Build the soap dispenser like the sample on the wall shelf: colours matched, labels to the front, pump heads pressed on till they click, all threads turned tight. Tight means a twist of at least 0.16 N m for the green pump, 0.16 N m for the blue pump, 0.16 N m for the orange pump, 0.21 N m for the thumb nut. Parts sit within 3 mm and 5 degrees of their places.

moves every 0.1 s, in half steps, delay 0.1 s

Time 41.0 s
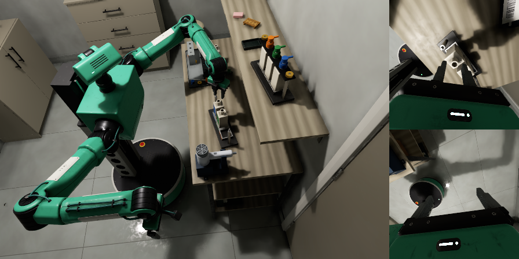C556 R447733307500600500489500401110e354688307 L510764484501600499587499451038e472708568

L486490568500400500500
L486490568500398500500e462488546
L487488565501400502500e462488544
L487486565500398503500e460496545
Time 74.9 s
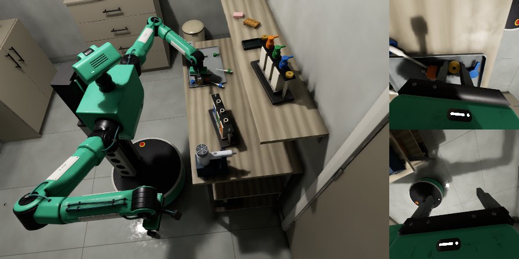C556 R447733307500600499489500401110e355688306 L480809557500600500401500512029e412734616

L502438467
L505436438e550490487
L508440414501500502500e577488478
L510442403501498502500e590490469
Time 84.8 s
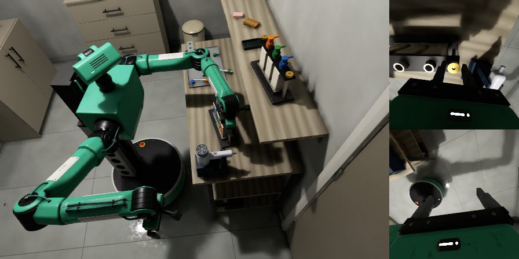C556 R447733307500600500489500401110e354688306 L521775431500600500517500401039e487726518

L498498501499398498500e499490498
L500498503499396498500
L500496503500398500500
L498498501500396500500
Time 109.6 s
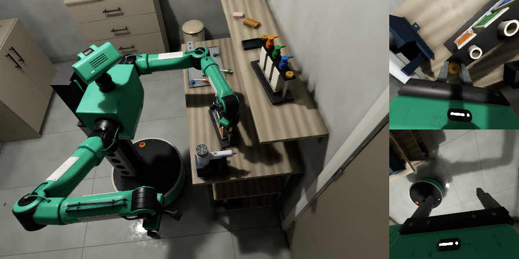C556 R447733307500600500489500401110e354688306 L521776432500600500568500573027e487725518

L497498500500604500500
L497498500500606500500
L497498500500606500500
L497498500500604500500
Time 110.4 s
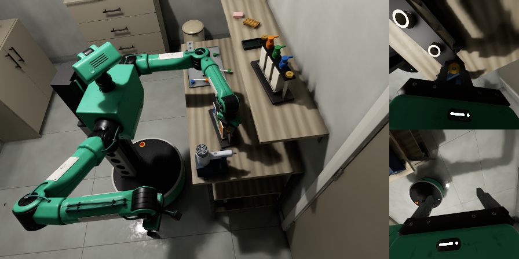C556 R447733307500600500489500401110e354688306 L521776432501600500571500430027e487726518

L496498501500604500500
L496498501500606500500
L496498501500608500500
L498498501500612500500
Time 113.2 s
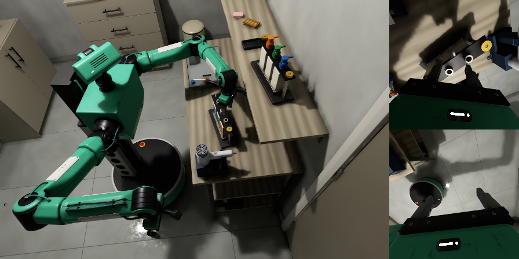C556 R447733307500600500489500401110e354688306 L520766460497599487450487414063e483726547

L469502607491476511506e453512604
L461506605492476513500
L455508600494478512505
L448514597496478512500
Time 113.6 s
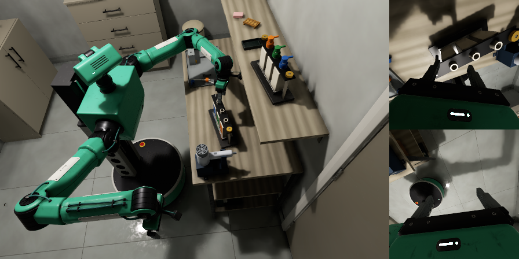C556 R447733307500600500489500401110e354689307 L513767483493598479468478408074e473730571

L442518599496478512505
L441520597496480512500
L442520599498482514505e419506576
L444518598499482516500
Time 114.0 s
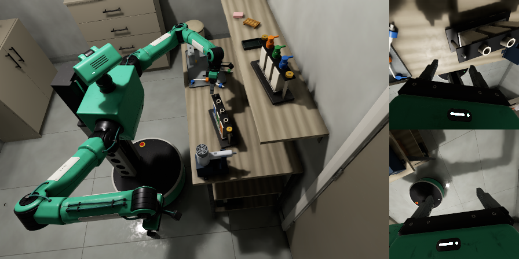C556 R447733307500600500489500401110e354689307 L502771502489596475484474405079e457734591

L444518598498480514505
L448520597498480514500
L457520596498480514504
L470522597498480511500
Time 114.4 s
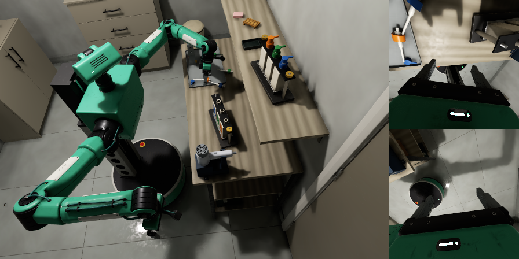C556 R447733307500600500489500401110e354688306 L489776526482594471503471404093e436734606

L483524597497480509504
L498524599494480509500
L512526601494480509504
L525528599495480506500
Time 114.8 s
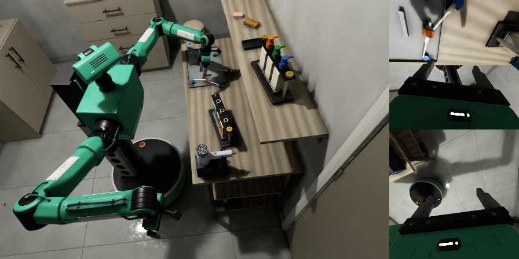C556 R447733307500600500489500401110e355688306 L487781548480591464521468408101e419734614

L535528600495480506504
L540530599493480507500
L539530597493480507503
L530530599492478510500
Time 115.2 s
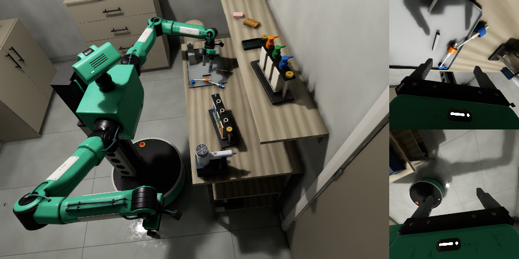C556 R447733307500600500489500401110e355688306 L494788570481588456536465414108e415734615

L519528597491478516500e519502496
L498530592489476527500
L479530588489474537500
L455534582490474546500
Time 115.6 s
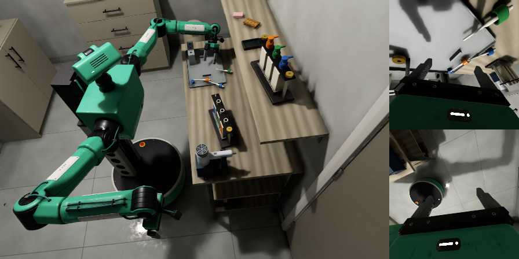C556 R447733307500600499489500401110e355688306 L497794589477582447554465423108e418736614

L440532578492474555500
L436528569494478555500
L442526557495482549500e536514485
L459518536498490536500e540490484
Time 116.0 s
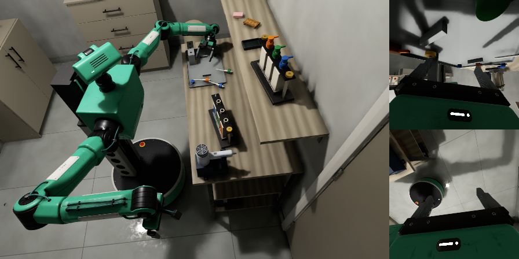C556 R447733307500600499489499401110e355688306 L484802608458563434579489440108e423740612

L476506524500494522500e539474485
L488498514e526480492
hold
hold
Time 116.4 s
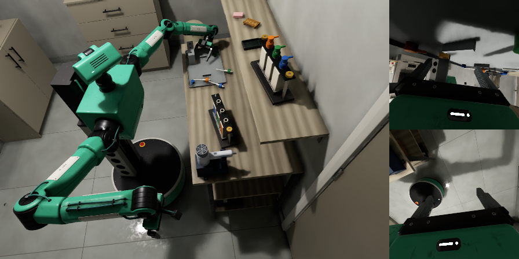C556 R447733307500600499489499401110e355688306 L480804612453556432582500443108e430737609

hold
hold
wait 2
L498498497
hold
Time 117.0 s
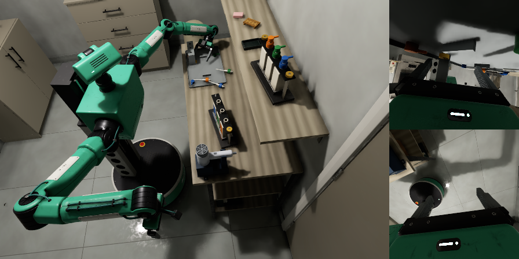C556 R447733307500600499489499401110e355688306 L480804612453556432582500443108e430737609

L498498497
hold
hold
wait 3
L497504492500496500500
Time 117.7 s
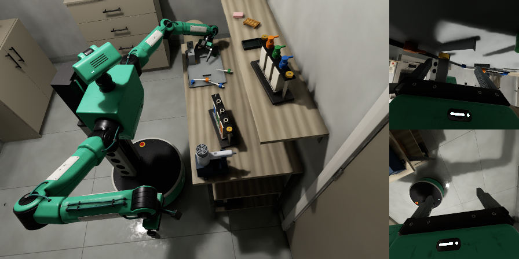C556 R447733307500600499489499401110e355688306 L480804612453556432582500443108e430736610

L496510483498492501500
L490514478498492501500
L487516478500494500500
L486516476
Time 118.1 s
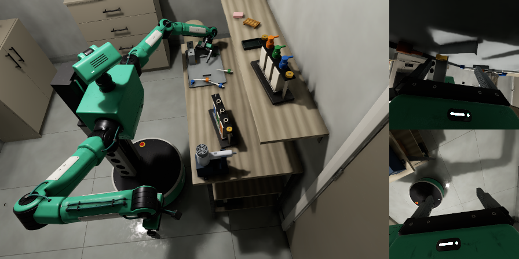C556 R447733307500600499489499401110e355688306 L479806609455556430584500447108e427737611

L488514476
L499506481
L511500488
L518498495
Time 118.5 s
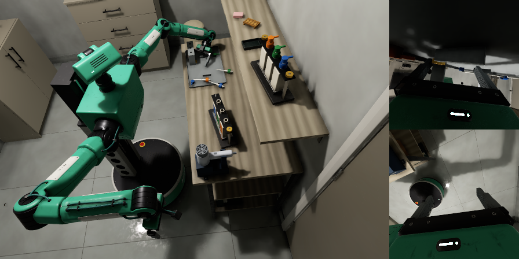C556 R447733307500600499489499401110e355688306 L477809604456556429585500448108e424737612

L518498502
L517498507
L517498510
L518498512
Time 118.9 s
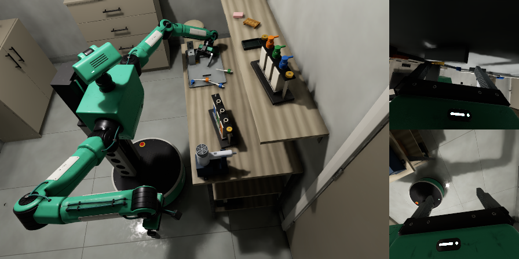C556 R447733307500600499489499401110e355688306 L481809604456556429585500448108e429738610

L517498510
hold
hold
hold
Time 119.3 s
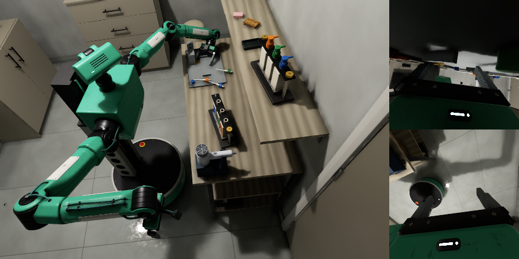C556 R448733307500600499489499401110e355688306 L485809606456556429585500448108e433739608

hold
L500498500
hold
L501494504
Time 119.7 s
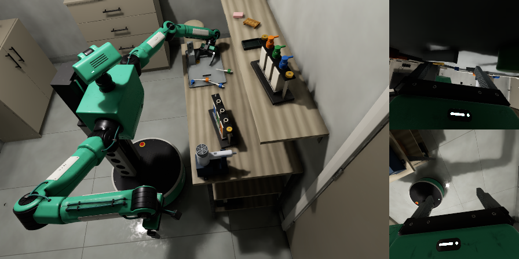C556 R447733307500600499489499401110e355688306 L485809606456556429585500448108e433739608

L504488512
L507484520
L507484520e528498488
L507484520e540482480
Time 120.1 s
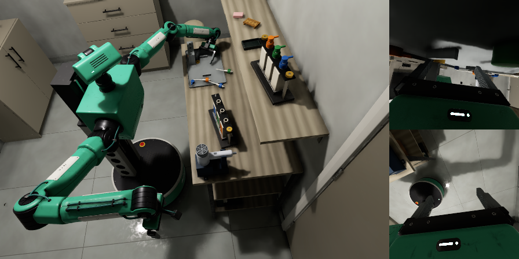C556 R447733307500600499489499401110e355688306 L486807609457556429585500448108e435740606

L508482519e554472472
L507482517502500499500e547474472
L502486510e527482483
Le508494494
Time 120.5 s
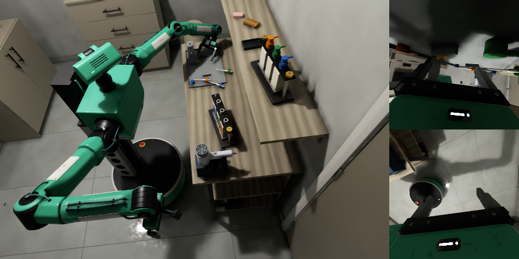C556 R447733307500600499489499401110e355689306 L488804613457556429585500448108e444735601

hold
L497500500
hold
hold
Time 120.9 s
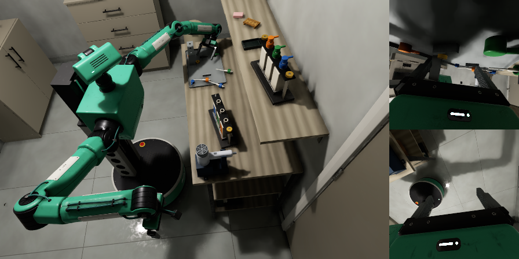C556 R447733307500600499489499401110e355689306 L488804613457556429585500448108e445734601

hold
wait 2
L493496500505506494493
L487494499511514488500e467472526
L482490498516524481494e442468536
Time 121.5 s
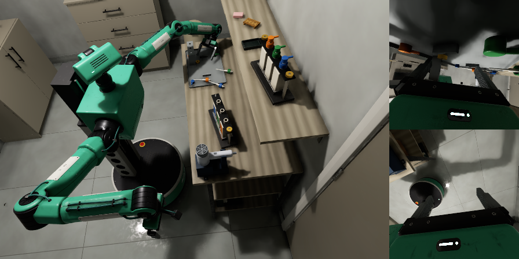C556 R448733307500600499489499401110e354689306 L488804613456557431584500446104e444732602

L477488499521530478494e425472540
L477486499524534476494e423484539
L479486498523536477494e428500533
L483488500521534481494e440504522
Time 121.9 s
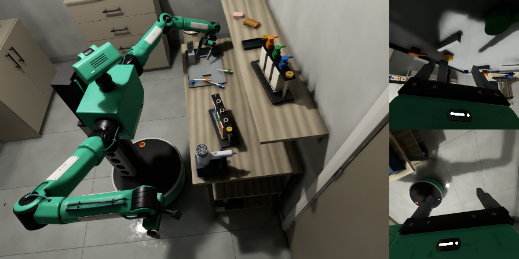C556 R447733307500600499489499401110e355688306 L484802613454574451571497429092e428727610

L484490501517528486494e455508516
L488492501511518492494e475510510
L491496501507510495494
L494498499502504499494
